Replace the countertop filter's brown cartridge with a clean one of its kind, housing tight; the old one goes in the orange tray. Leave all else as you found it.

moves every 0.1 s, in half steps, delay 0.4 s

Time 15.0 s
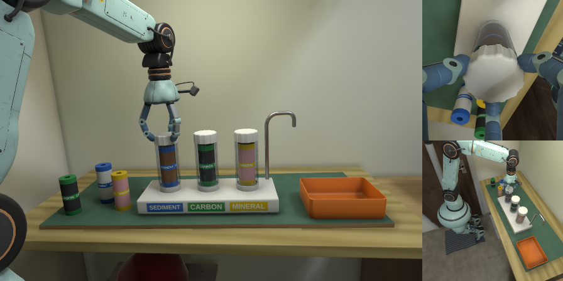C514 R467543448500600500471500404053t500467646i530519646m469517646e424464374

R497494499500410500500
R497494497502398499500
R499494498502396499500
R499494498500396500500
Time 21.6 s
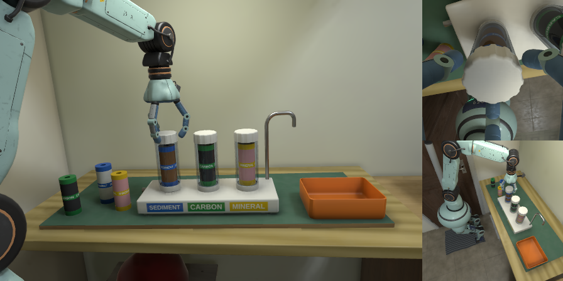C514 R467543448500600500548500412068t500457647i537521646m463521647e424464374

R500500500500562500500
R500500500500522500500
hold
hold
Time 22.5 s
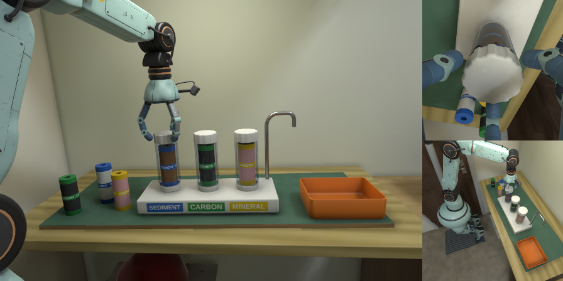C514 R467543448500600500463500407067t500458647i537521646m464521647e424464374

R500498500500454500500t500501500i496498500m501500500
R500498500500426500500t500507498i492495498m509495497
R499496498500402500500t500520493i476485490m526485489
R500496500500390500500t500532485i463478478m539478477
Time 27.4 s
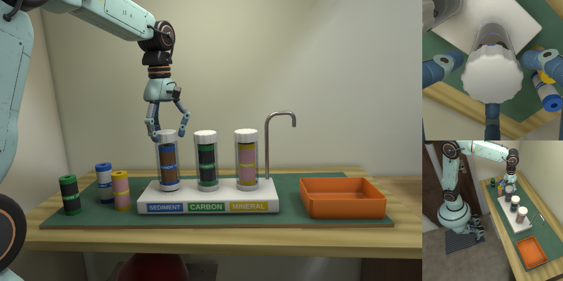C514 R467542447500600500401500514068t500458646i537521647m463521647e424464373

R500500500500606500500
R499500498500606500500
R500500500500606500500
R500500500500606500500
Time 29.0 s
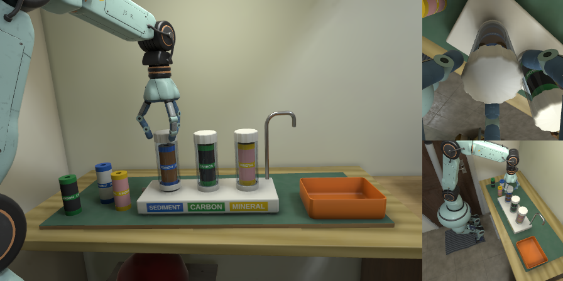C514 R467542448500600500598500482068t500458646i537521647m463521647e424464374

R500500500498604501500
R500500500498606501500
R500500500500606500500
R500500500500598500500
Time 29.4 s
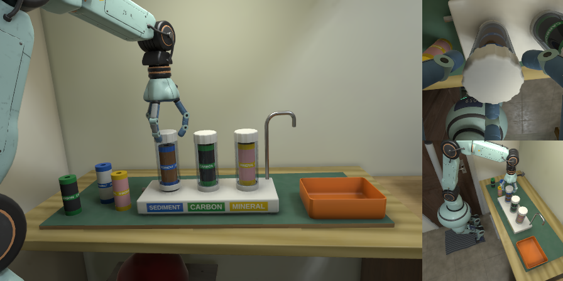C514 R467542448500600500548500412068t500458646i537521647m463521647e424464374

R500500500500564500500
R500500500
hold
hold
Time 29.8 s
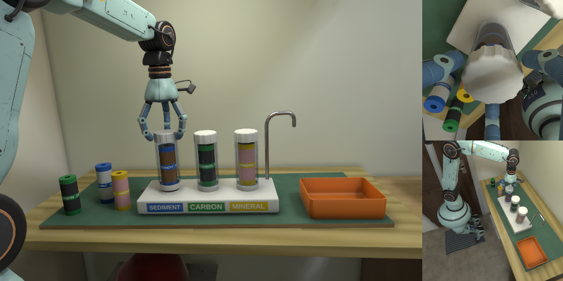C514 R467542448500600500474500404068t500458646i537521647m463521647e424464374

Rt500505500i496497500m505498500
hold
Ri496497500
R500500500500496500500t500505500i496498500m505497500
R500498500500478500500t500505500i495498500m505497500
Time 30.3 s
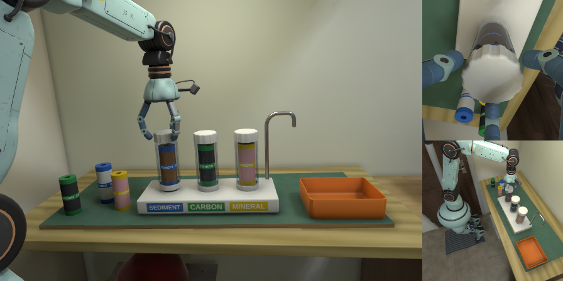C514 R467542448500600500464500407068t500458646i536521647m463521647e424464374

R500498500500454500500t500500501i499500500m501500500
R500498500500426500500t500512496i484490494m517491494
R500496500500402500500t500525490i469481484m532482484
R500496500500392500500t500535483i459475473m542477473
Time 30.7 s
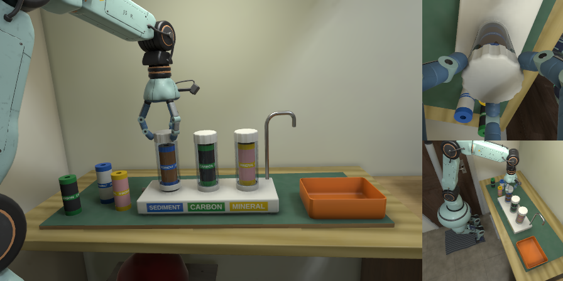C514 R467542448500600500470500405057t500463647i532519647m468518647e424464374

R500494500500390500500t500533484i460476475m541477474
R500494500502390499500i461476475
R500494500502388499500t500532485
R500494500500388500500
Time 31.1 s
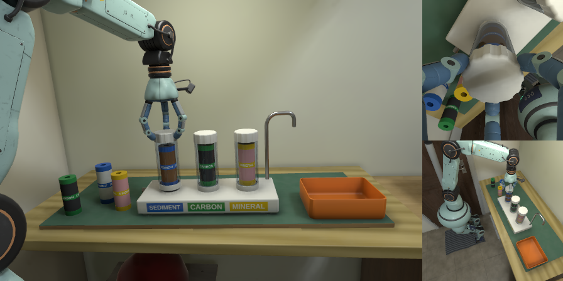C514 R467542448500600500526500403054t500465646i530518646m469518646e424464374

R500494500500390500500
R502494499500390500500
R502494499500390500500
R500494500500390500500
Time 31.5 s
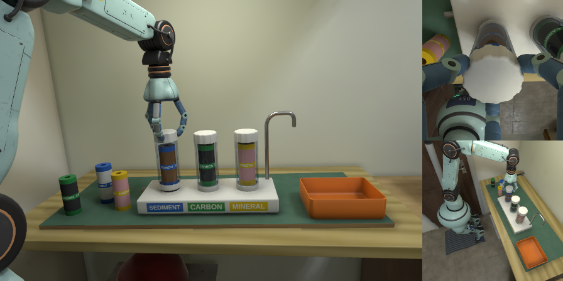C514 R467542448500600500588500453053t500466646i530518646m470518646e424464374

R500494500501390502500
R500494500501390502500
R500494500502390499500
R500494500502390499500
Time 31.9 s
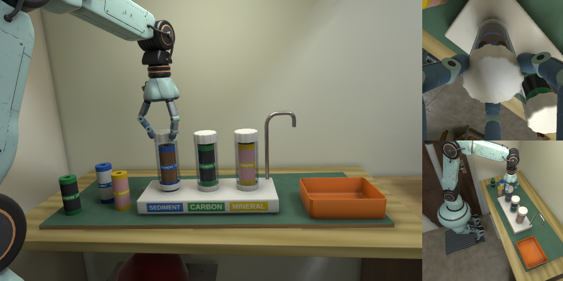C514 R467542448500600499595500533053t500466646i530518646m470518646e424464374

R500494500500388500500i462475475
R500500500498390501500
R500500500500390500500
R500500500500390500500
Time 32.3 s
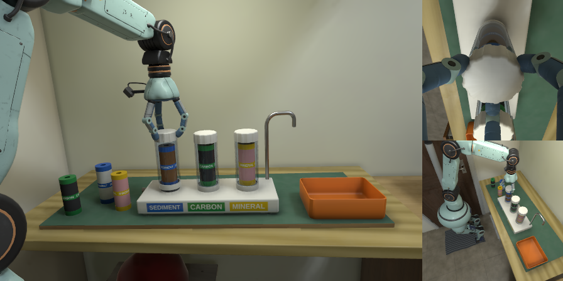C514 R467541448500600500541499591053t500466646i530518646m470518646e424464373

R499498498500392500500
R500500500500390500500
R500498500500390500500
R500498500500390500500
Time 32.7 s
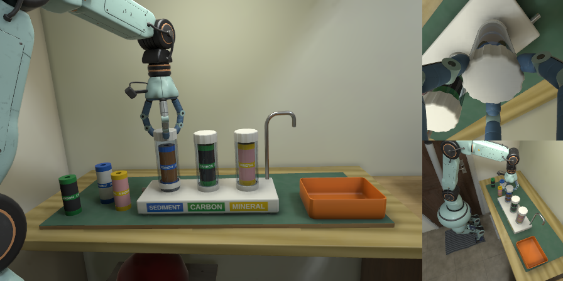C514 R467541448500600500460500592053t500466646i530518646m470518646e424464374

R500498500502390499500
R500500500502392499500
R500498500500390500500
R500498500500390500500
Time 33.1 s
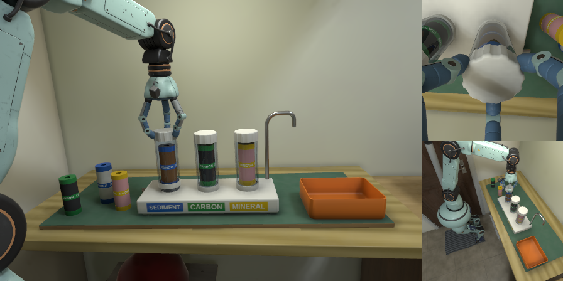C514 R467541448500600500406500533053t500466646i530518646m470518646e424464374

R500498500500398500500
R500498500502436499500
R500500500502476499500
hold
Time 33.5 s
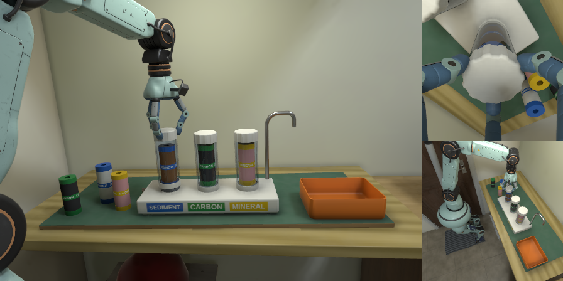C514 R467541448499600500412499453053t500466646i530518646m470518646e424464374

hold
R500470500500504500500
R500440500500508500500
R500412500500510500500
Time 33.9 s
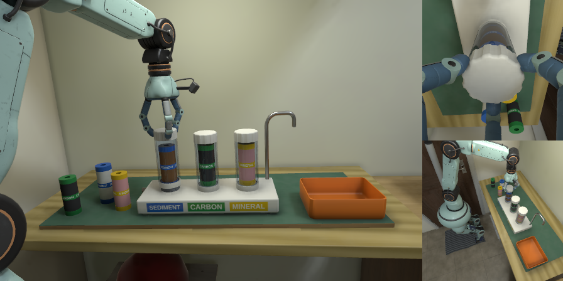C514 R467541448500600500436500423053t500466646i530518646m470518646e424464373

R500396500498512501500
R502388499498514501500m539476475
R501392502500514500500
R499402507500512500500
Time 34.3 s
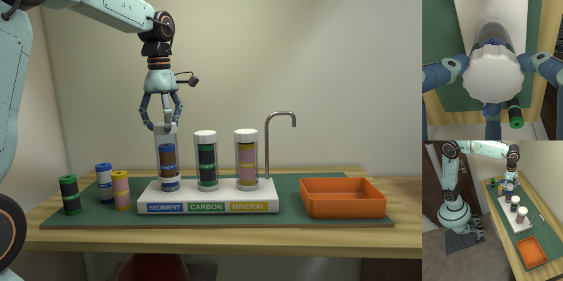C514 R467532448500600500433500426053t500466646i530518646m471518646e423463372

R495418513500512500500
R490446523500514500500
R485476532500514500500
R478512546498512501500
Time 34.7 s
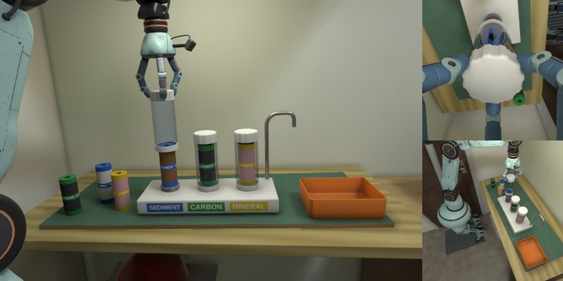C514 R467509448500600500426500433053t500466646i530518646m470518646e425464375

R474540558500512500500
R471564566500514500500
R469578567500514500500
R470584564501512502500
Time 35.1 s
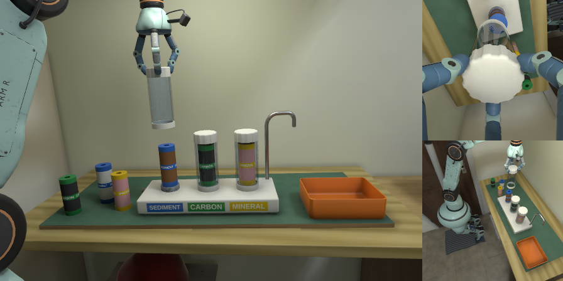C514 R465499453500600500420500440053t500466646i530518646m470518646e428468382

R471586562503512501500
R473588556502512499500
R475592554500514500500
R477596549500514500500
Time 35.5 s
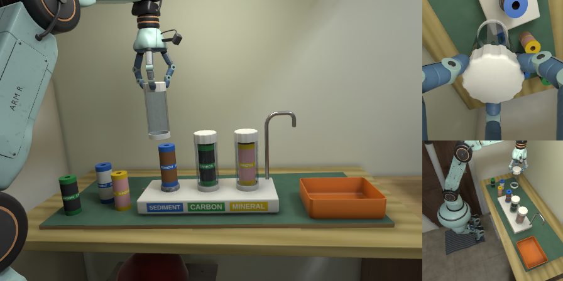C514 R458514467500600499414500449053t500466646i530518646m470518646e427473390

R482598540502512499500
R490588523502510499500
R495576509501510502500
R499556503501508502500
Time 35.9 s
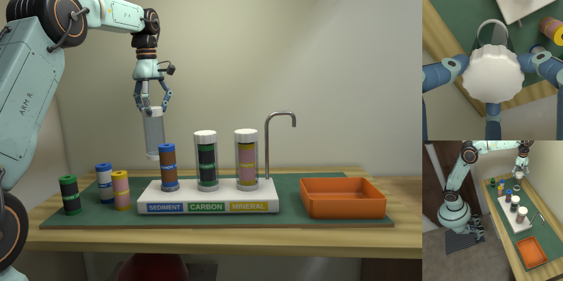C514 R453534480500600499410500457053t500466646i530518646m470518646e427479398

R500536500
R500516500502502499500
Rm538475475
hold
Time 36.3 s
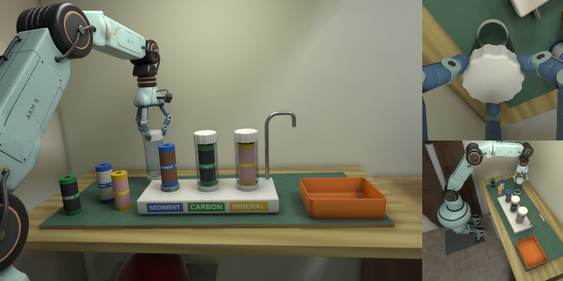C514 R451554484499600500406499465053t500466646i530518646m470518646e427481402

hold
Rt500517494i478486491m522486491
Rt500501500i500500501m501500500
Rt500498500i502501500m499501500
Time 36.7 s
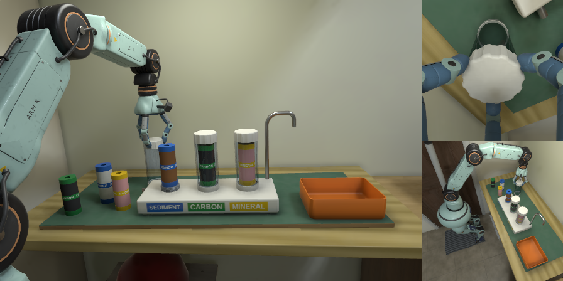C514 R450556484500600500406500466053t500466646i530518646m470518646e426481402

R500496500t500497500i503502500m497503500
R499476498502500499500t500490500i508505500m491505500
R501450497504500498500t500488500i510506500m489506500
R504428490507502495500t500492500i508504500m492504500
R506420478510506494500i504502500
R511432463515508494500i501500500
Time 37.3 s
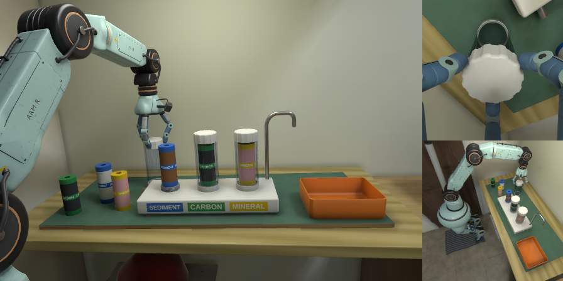C514 R450555484500600500406500466060t500462646i533519646m467519646e426481401

R517452447518510492500
R524474427522514491500
R528490411525518492500
R531502401527520491500
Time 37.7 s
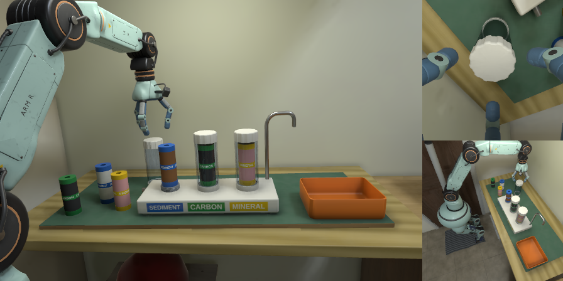C514 R452538480504600509405507470079t500452646i541524646m459524646e424473392

R531510401527518491500
R531512407525518492500
R527512418521516493500
R520510438516512496500
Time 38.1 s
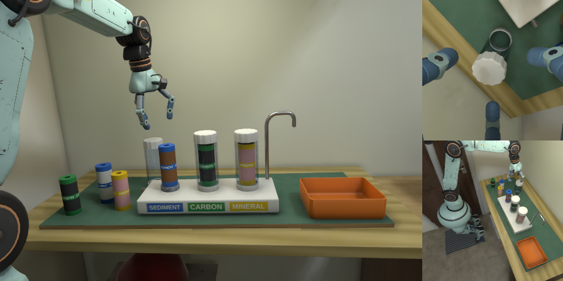C514 R458535463512596526403517484079t500452646i541524646m459524646e418461367

R513506458510508498500
R507504480
R502502495502500499500
hold
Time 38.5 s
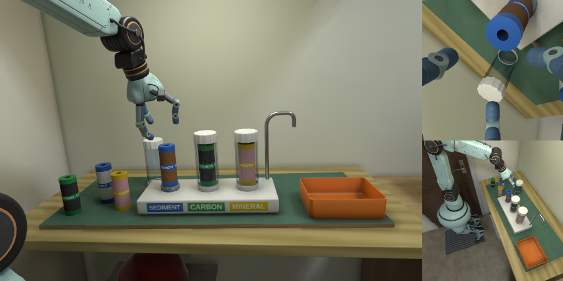C514 R464537446520589540403523498079t500452646i541524646m459524646e409457349

R500500500
R500504500t500505500i496498500m504497500
R502524506
R505546511i496498500m504498500
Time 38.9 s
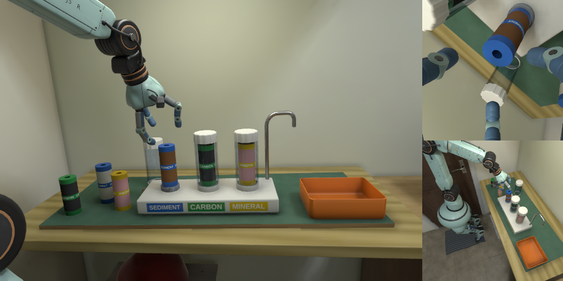C514 R465538443521588542403524500079t500452646i541524646m459524646e408457346

R505560513t500504500i496498500m504498500
R505564513t500504500i496498500m504498500
R505554511t500504500i496498500m504498500
R506542508t500504500i496498500m504498500
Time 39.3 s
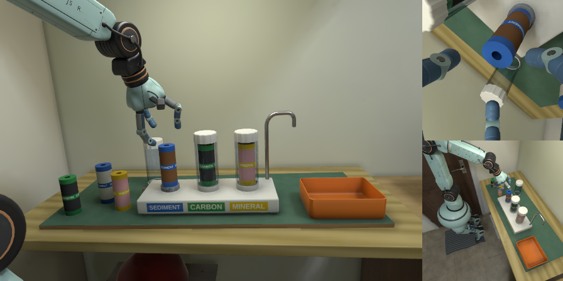C514 R465541444521588542403524500072t500456646i539522646m461522647e409457349

R504524505t500504500i496498500m504498500
Rt500504500i496498500m504497500
Rt500504500i496498500m504497500
Rt500504500i496497500m504497500
